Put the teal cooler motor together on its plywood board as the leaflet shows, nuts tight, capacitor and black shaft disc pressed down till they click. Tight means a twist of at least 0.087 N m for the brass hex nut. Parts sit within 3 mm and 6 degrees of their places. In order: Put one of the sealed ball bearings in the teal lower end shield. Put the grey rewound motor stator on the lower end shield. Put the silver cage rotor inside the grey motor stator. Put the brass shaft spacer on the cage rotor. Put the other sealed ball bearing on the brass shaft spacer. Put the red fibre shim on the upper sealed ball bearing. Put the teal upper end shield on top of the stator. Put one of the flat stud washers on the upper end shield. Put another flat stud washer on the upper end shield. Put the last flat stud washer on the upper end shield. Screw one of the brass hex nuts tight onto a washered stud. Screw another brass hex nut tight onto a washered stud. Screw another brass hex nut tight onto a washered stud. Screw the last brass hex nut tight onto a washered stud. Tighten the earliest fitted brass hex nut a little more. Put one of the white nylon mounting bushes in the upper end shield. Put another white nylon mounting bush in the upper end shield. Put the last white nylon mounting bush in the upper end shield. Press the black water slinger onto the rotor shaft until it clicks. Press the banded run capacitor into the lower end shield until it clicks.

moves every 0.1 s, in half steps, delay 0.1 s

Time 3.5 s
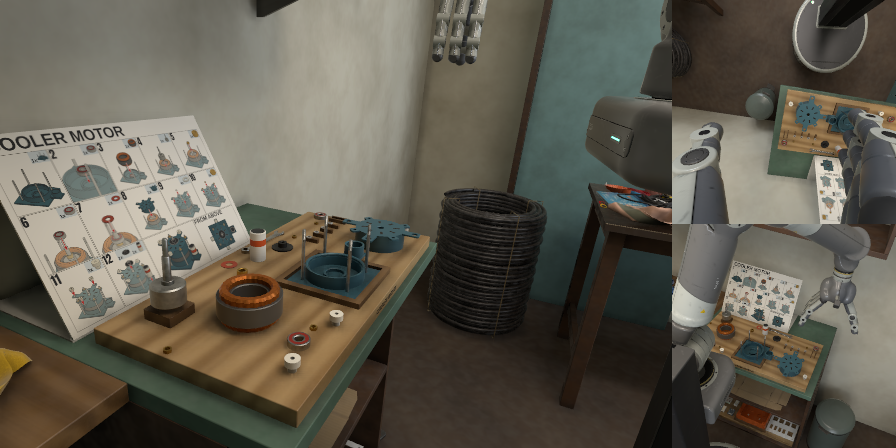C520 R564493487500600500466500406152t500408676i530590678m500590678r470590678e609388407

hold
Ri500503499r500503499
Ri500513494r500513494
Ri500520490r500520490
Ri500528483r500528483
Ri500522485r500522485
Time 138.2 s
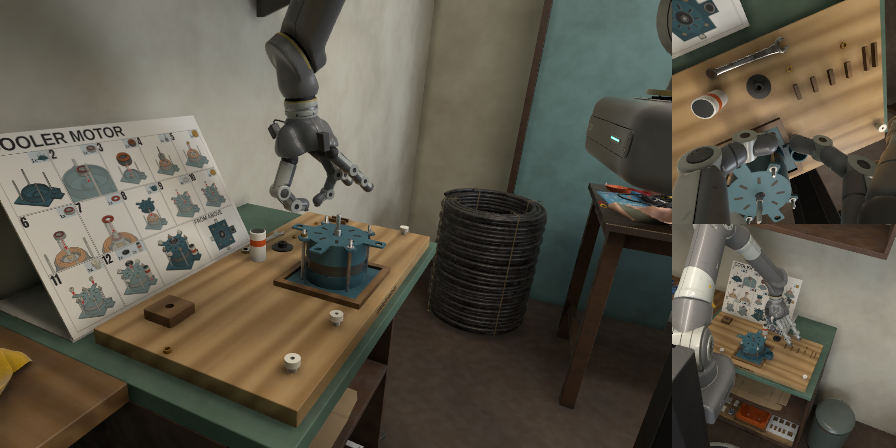C520 R494568456512599509575485565012t500481657i530625657m500517660r470625657e527430393

R508524615496470505500
R507530610499472506500
R506534601499474506500
R505538583498480504500
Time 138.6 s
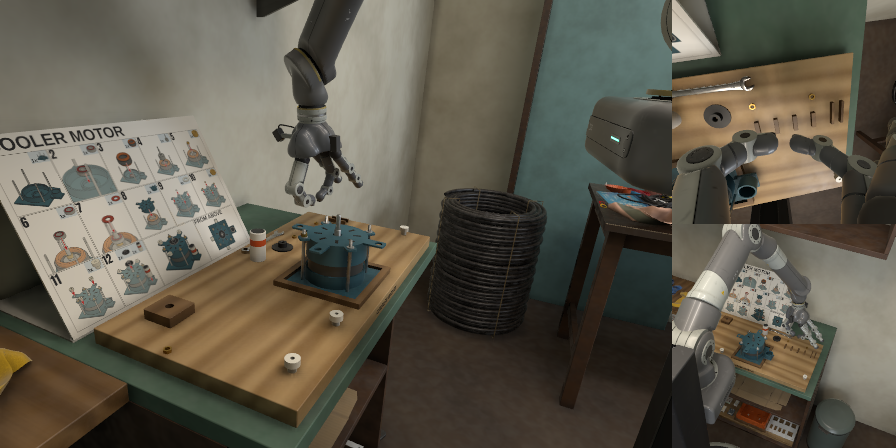C520 R495574481507599508558489581012t500481657i530625657m500517660r470625657e529438414

R504538561500486503500
R502532533500492503500
R500522510
hold
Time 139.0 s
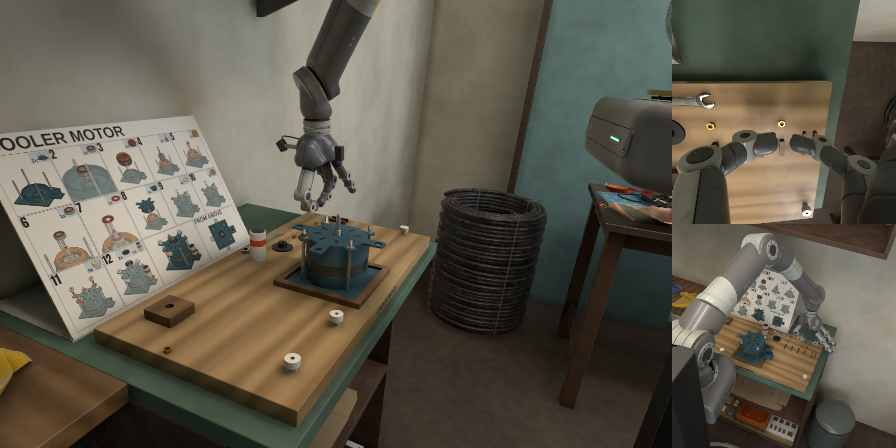C520 R496582495505600507548491587012t500481657i530625657m500517660r470625657e531447427

hold
hold
R500500500
R500504500501496502500
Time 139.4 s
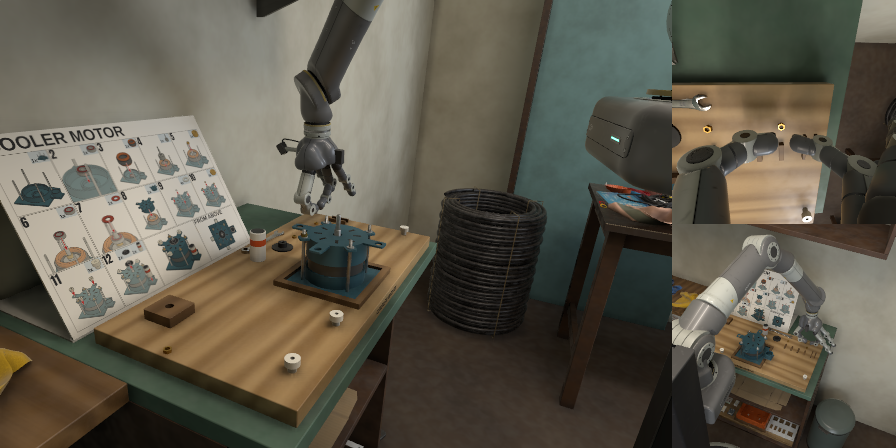C520 R496583495504600507548491587012t500481657i530625657m500517660r470625657e531448427

R500514500501492502500
R499524498500490500500
R499532498500492500500
R500530500500494500500
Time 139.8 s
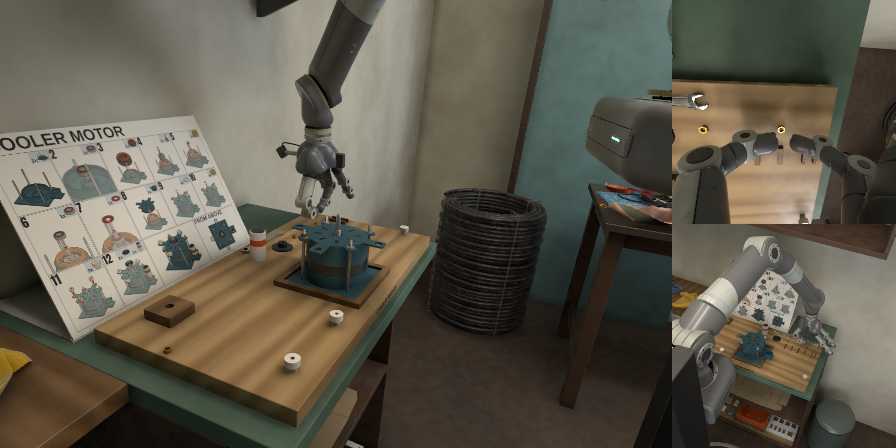C520 R496586495504600508543491590012t500481657i530625657m500517660r470625657e532449428

R502520499
R500510500
hold
hold
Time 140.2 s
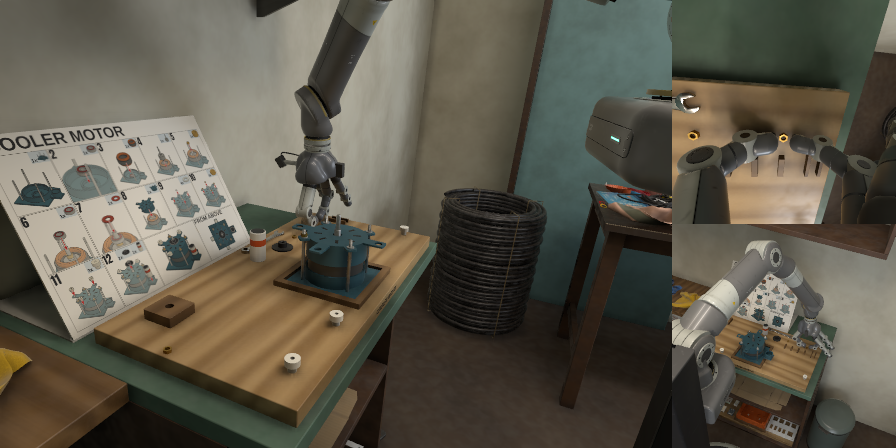C520 R496591495503600508541491591012t500481657i530625657m500517660r470625657e531453430

hold
hold
Rt500505500m500495500
hold
Rm500495500
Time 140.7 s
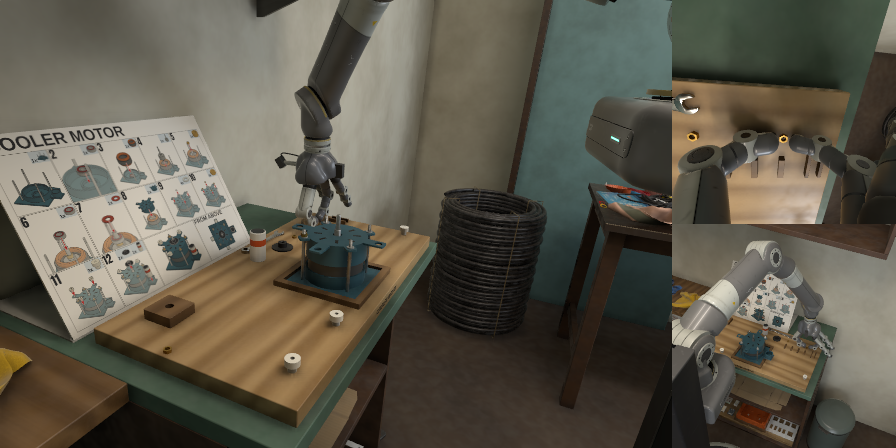C520 R496591495503600508541491591009t500483658i530625657m500515660r470625657e531453430

Rt500504500m500495500
Rm500495500
Rt500499500m500499499
Rt500501498i500495505m500496497r500496504
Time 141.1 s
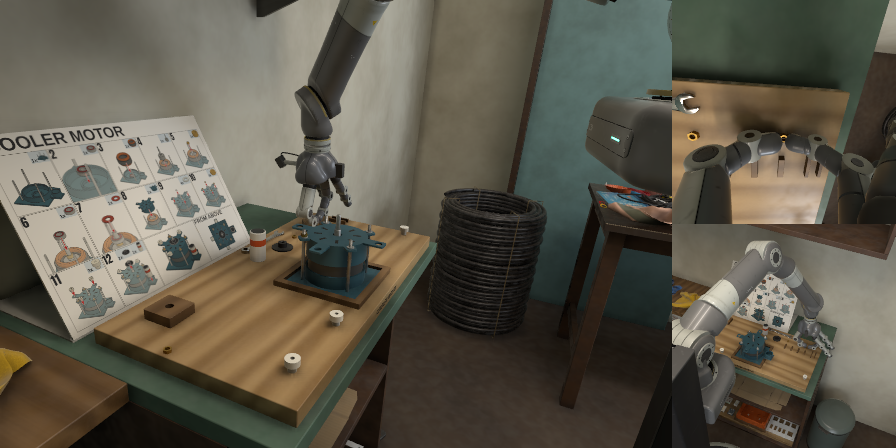C520 R496591495503600508541491591003t500486658i530625657m500511661r470625657e531452430

Ri500493506r500493506
R500496500t500503499i500493506m500496498r500493506
R500488500t500503499i500492506r500493506
R502474496500492500500i500492506r500493505
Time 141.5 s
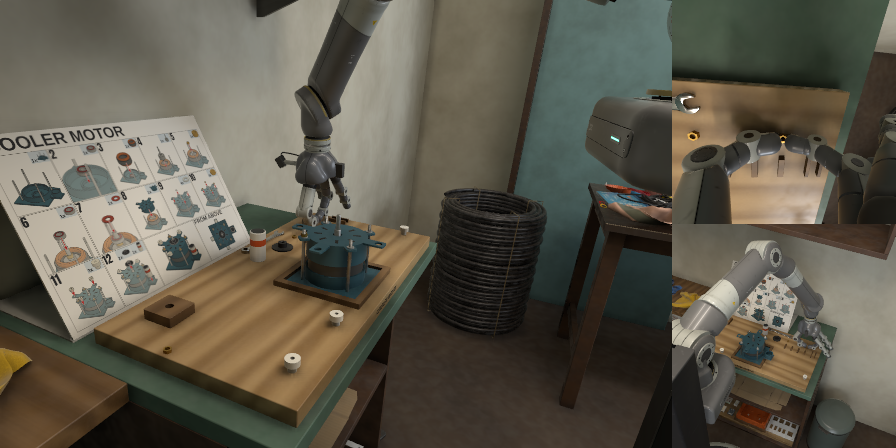C520 R496590495503600508541491591003t500485658i530618662m500511660r470618662e531452430

R507458485500480500500i500493505r500495503
R513442463502464499500i500494504
R523434437502444499500r500496503
R532436414500426500500i500496502r500493504
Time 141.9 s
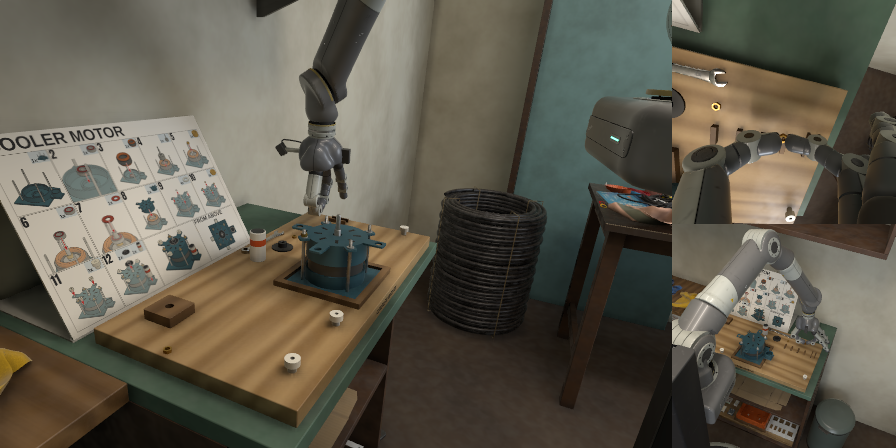C520 R498580489501600510521490597003t500485658i530610668m500511660r470612667e534442427

R538444402499416498500
R540452400499410498500i500497502r500497502
R538460399499408498500r500499501
R537466397498410497500
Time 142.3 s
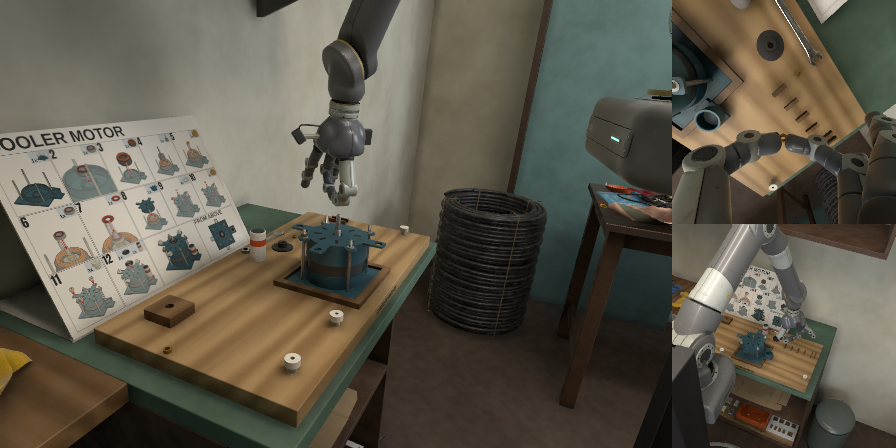C520 R506568468495599509457489590003t500485658i530606670m500511660r470606670e546420421

R538470394498410497500
R539474396499414498500
R538478399499424498500
R534484407498438497500
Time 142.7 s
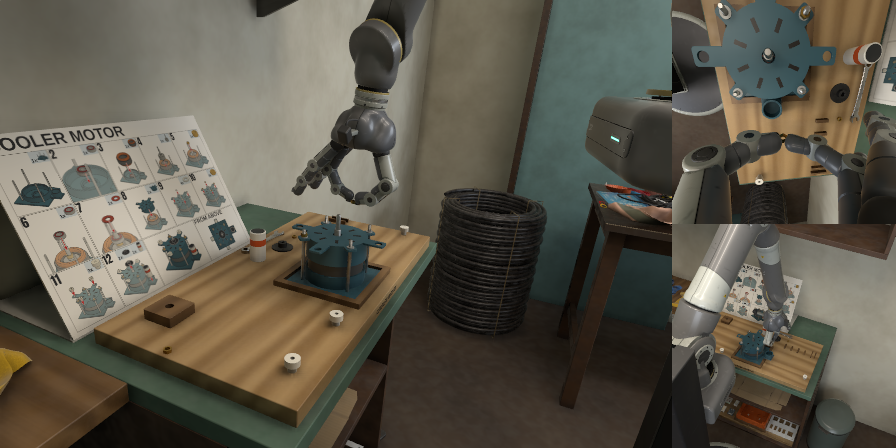C520 R514562445491599505410489543003t500485658i530606671m500511660r470605671e559407417

R527490424498454497500
R519500447499472498500
R510510473499486498500
R503512490
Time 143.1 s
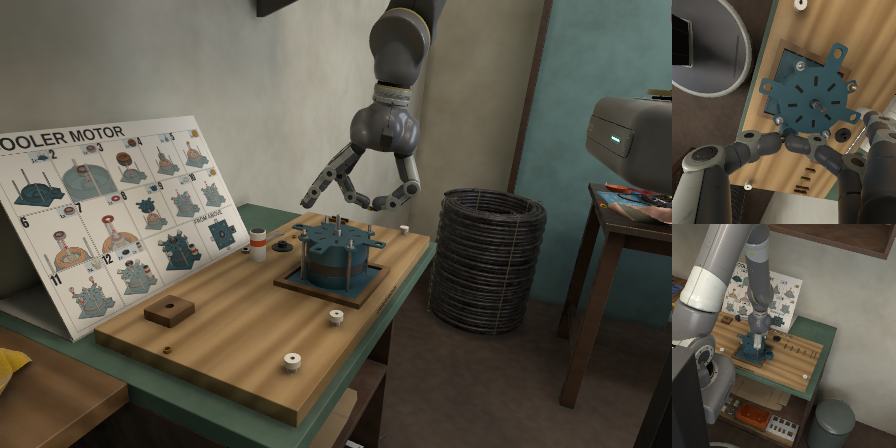C520 R520560430491600503401490514003t500485658i530605671m500511660r470605671e564401412

R500508500497500500500
hold
hold
hold
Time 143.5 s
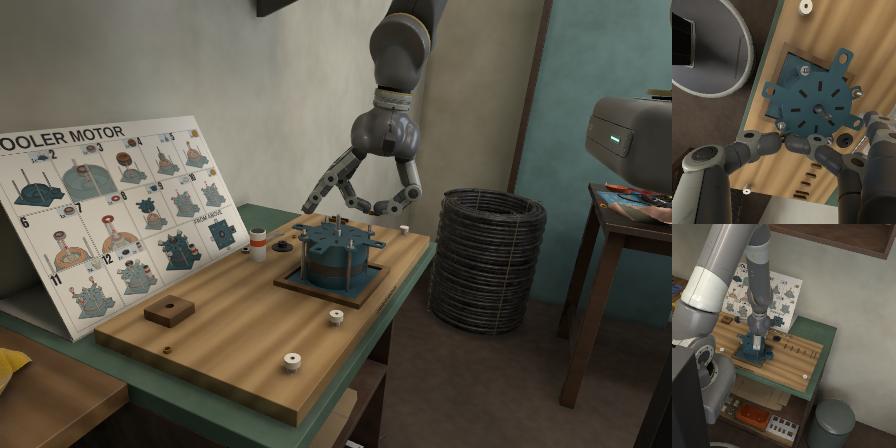C520 R520562430491600501401491513003t500485658i530605671m500511660r470605671e563402414

R499510498
R499518498
R497522500
R499520498
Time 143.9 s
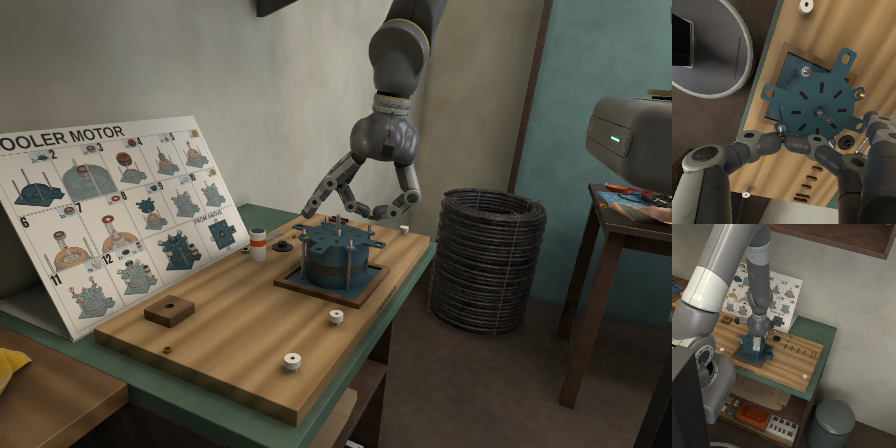C520 R520564430491600501401491513003t500485658i530605671m500511660r470605671e562404414

R500516500
R500512500
R500510500
R500508500
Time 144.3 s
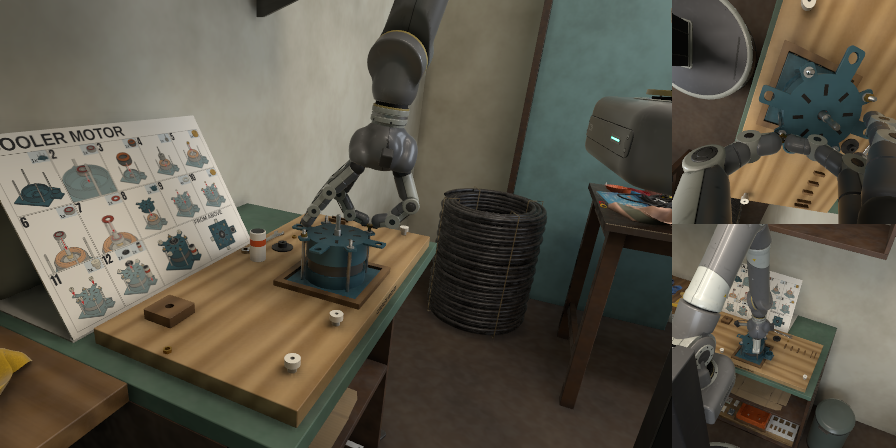C520 R520568429491600501401491513003t500485658i530605671m500511660r470605671e559406416

hold
R500502500
hold
hold
R500500500498506504500t500505497i500498501m500494497r500498501
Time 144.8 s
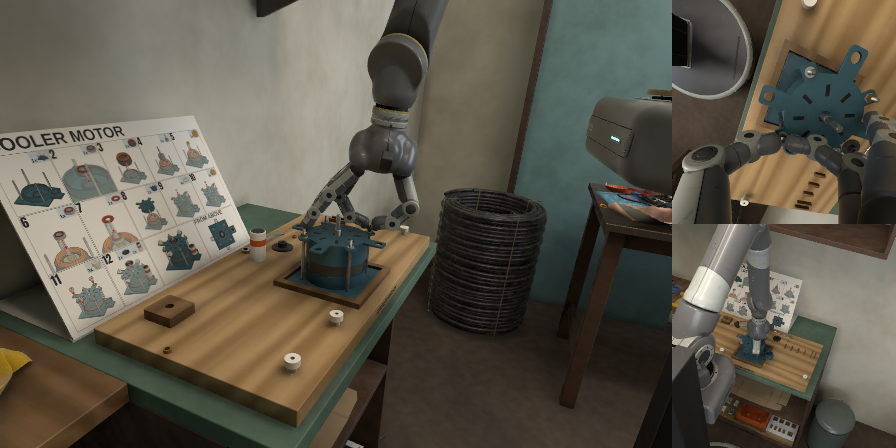C520 R520568429491600501401491513003t500485658i530605671m500511660r470605671e558407416

R501500502493514507500i500496502m500493497r500496502
R501500502490526507500t500506497i500495503r500495503
R501500502487542507500i500494503r500494503
R501500502485562506500i500495502m500492496r500495502
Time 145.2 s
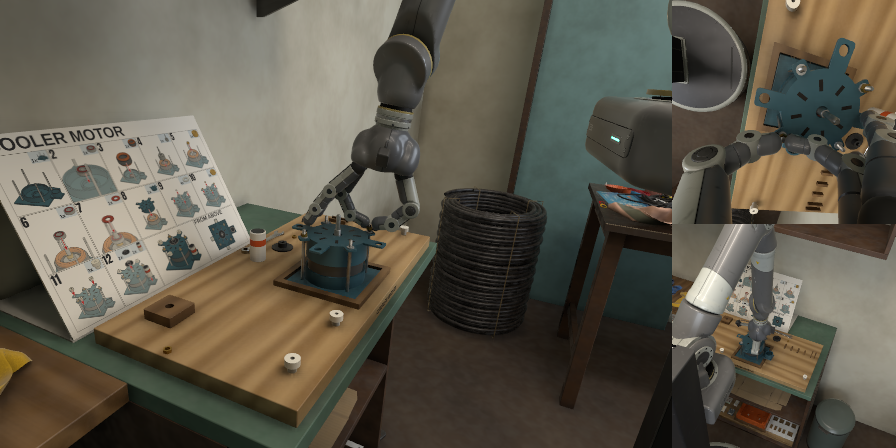C520 R520568430487599498405488529003t500485658i530602673m500511660r470601673e561407420

R501500502479580505500
R501500502478596501500i500496501r500497501
R501500502480606497500
R500500500481608494500
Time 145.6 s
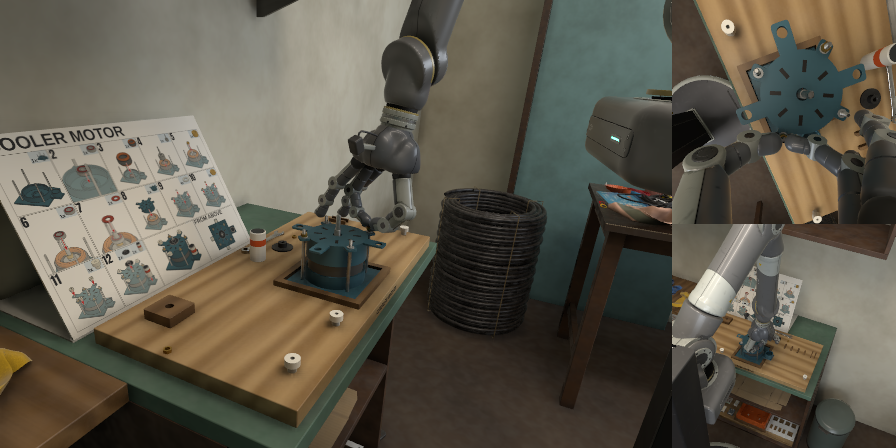C520 R520568430482598494443495582002t500485658i530596675m500511661r470596675e565408425

R502500499481608494500
R502500499478608493500
R502500499478606493500
R502500499481606494500
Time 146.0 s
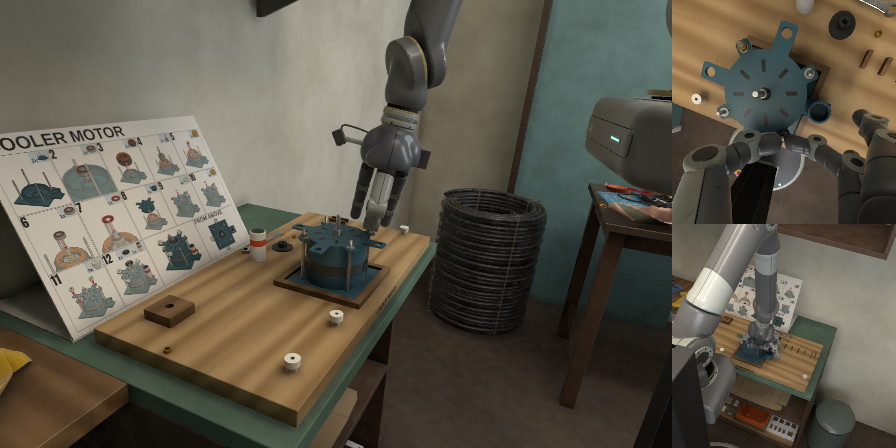C520 R520568430482598494523511597002t500485659i530594676m500511660r470596676e562407422

R500500497481608494500
R500500497480608492500
R500500497480606492500e476500470
R500500497481606494500
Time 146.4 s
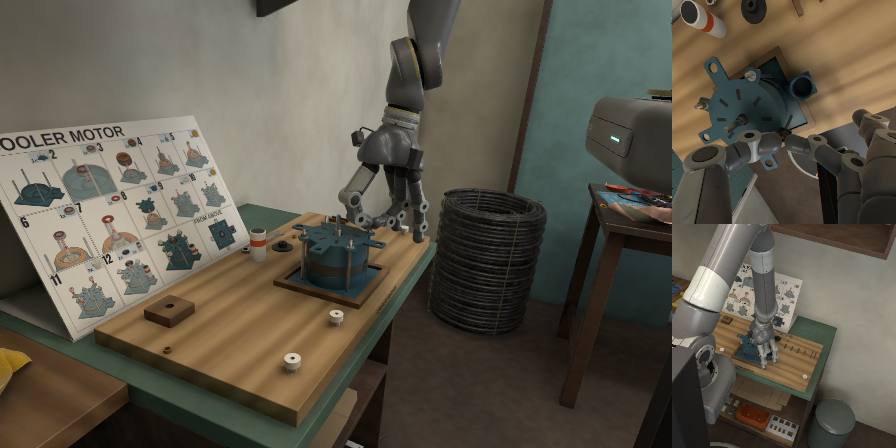C520 R520568430482598494587519545002t500485659i530594676m500511660r470596676e558407416

R499502498483600493500
R499500498489562495500
hold
hold
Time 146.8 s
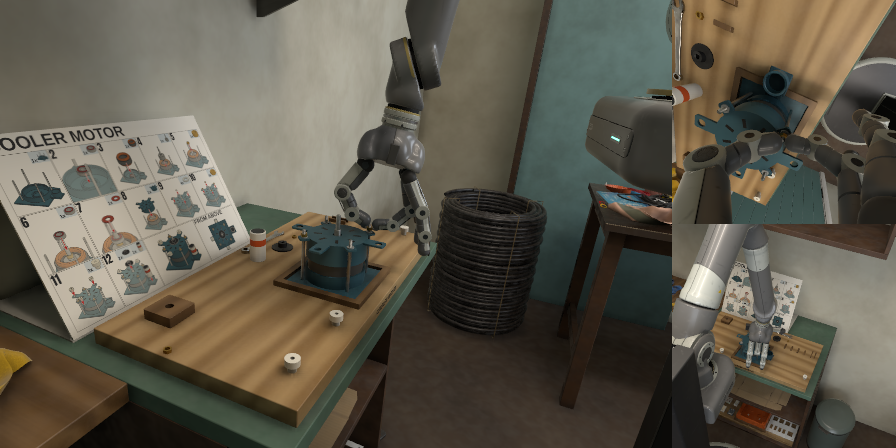C520 R520568430482598494598517486002t500485659i530594676m500511660r470596676e554407410

Rt500504497m500494497
R499502498501490502500t500501499m500498499
R500502500504472502500t500499500m500501500
R500500500510452503500t500497500m500502500
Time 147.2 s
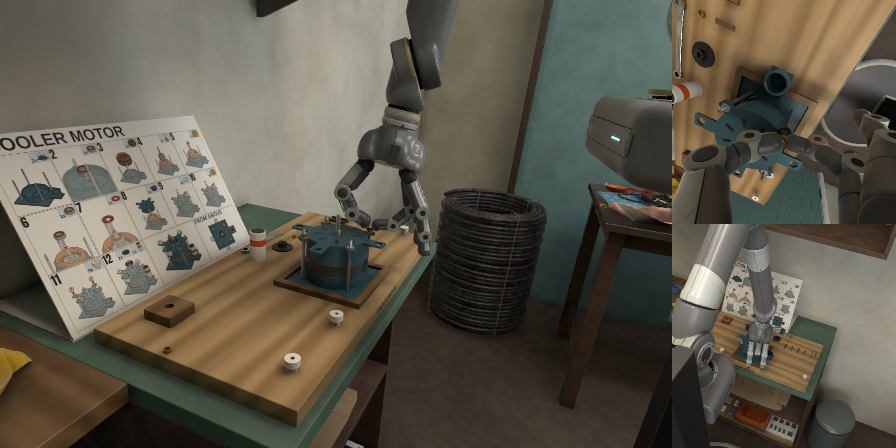C520 R520568430482598494598518492003t500485658i530594676m500511660r470596676e554407411

R500500500515424504500t500497500m500503500
R500500500518404504500t500498500
R500500503519396506500i500510495r500510495
R500500503517394507500i500516492r500519489
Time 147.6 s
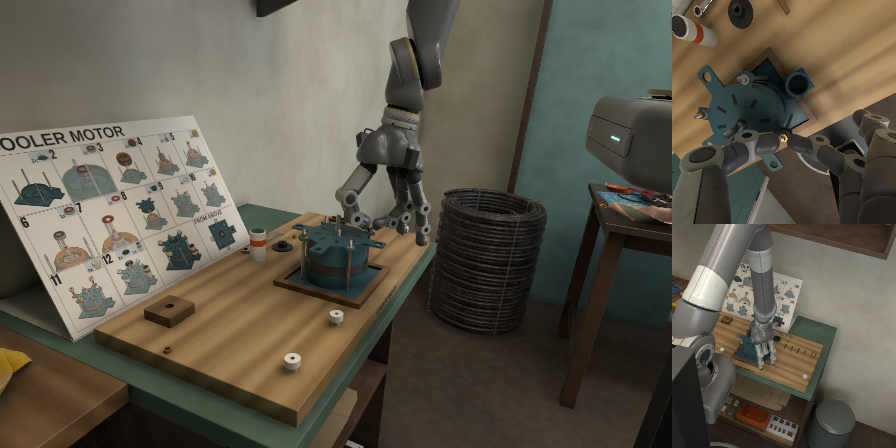C520 R520569429482598494583518552008t500483658i530595676m500514660r470596676e557407415

R500500500517394507500t500501500i500522488r500520488
R500500500519396506500i500515490r500518488
R498500501519396506500i500513490r500511492
R498500501519396506500i500505495r500507494
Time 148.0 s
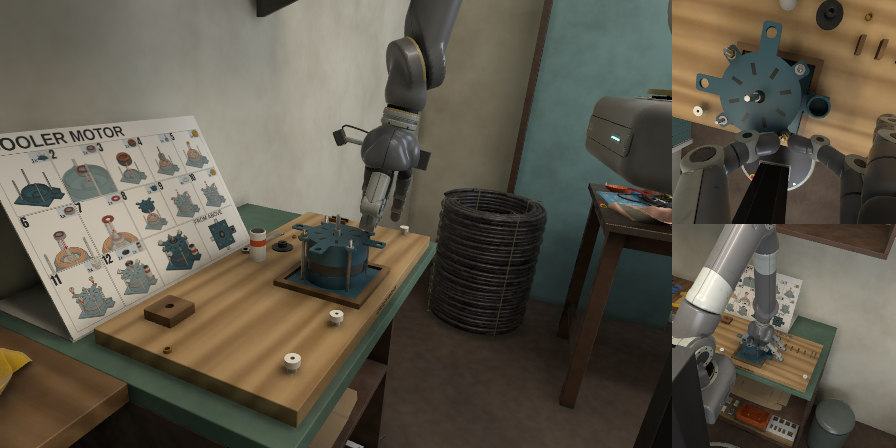C520 R520569430482598494517509598008t500483658i530617664m500514660r470620661e561407421

R500500500517396507500i500510492
R499498498517396507500r500504497
R500498500519396506500
R500500500519396506500i500503497r500504497
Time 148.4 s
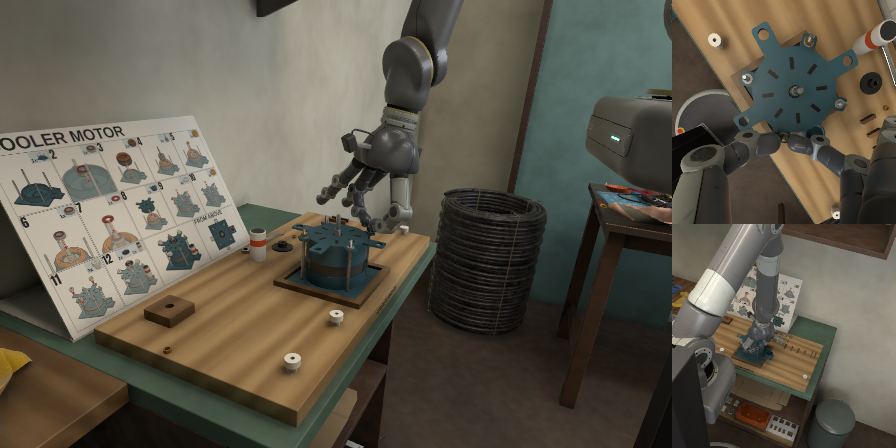C520 R520568430482598494441494580007t500484658i530623659m500514660r470623659e565408425

R500500500519396506500
R500500500519396506500
R502500499519396506500i500503497
R499500498519396506500
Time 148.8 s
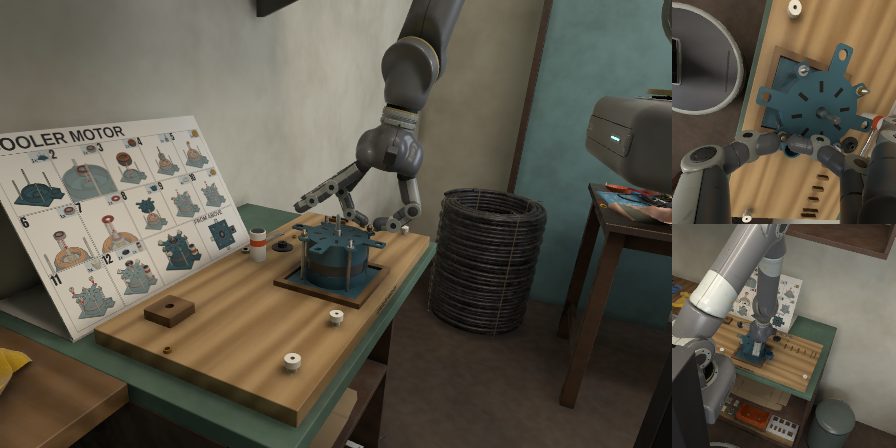C520 R520568430482598494402483510007t500484658i530622660m500514660r470624657e567408428

R500500500519396506500
R500500500519396506500
R502500499519396506500
R502500499519396506500
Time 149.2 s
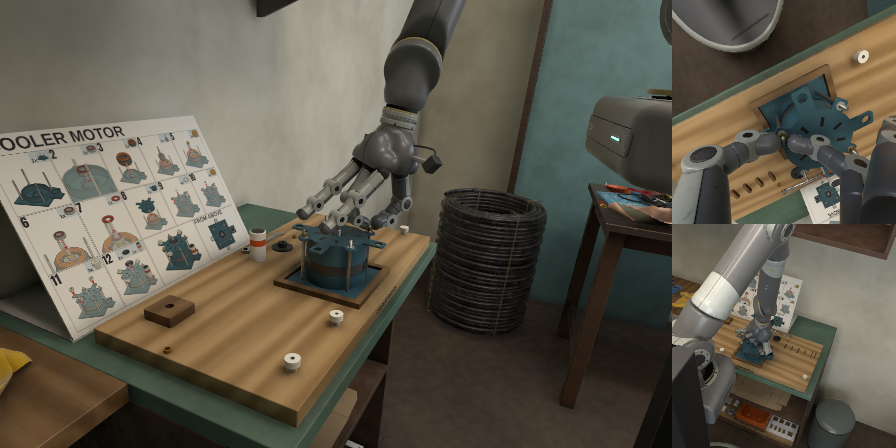C520 R520568429482598494427483434007t500484658i530622659m500514660r470624658e569409431

R502500499519396506500
R500500500517396507500
R500500500517396507500
R501500502517404507500
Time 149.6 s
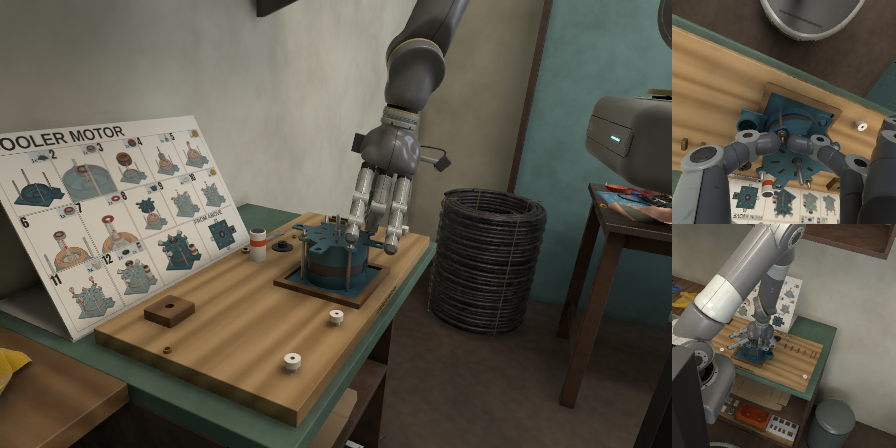C520 R520568429482598493499493400007t500484658i530622659m500514660r470624658e574411436

R500500500512442503500
R500500500504482502500
hold
hold
